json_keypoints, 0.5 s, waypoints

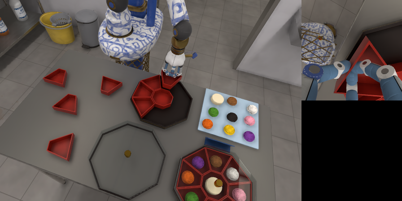R 275 372 62, 1 0 -100, 100 -4 1, 0, tips 0 -10 144, 5 3 143, -6 4 143. Base. Camera 929 418 757, -55 -11 -83, -30 95 7
{"arm": {"points": [273.9, 372.0, 182.3, 265.2, 372.0, 62.2, 285.2, 371.2, 62.5], "thumb": [0.0, -10.0, 144.0], "index": [5.0, 3.4, 142.8], "middle": [-5.6, 3.7, 142.5]}, "base": [0.0, 0.0, 0.000]}

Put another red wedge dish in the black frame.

{"arm": {"points": [280.6, 368.7, 166.9, 268.7, 369.0, 46.8, 295.2, 368.0, 47.1], "thumb": [0.0, 5.8, 134.9], "index": [-12.9, -7.6, 129.3], "middle": [12.3, -6.5, 129.3]}, "base": [-0.1, 0.0, 0.000]}
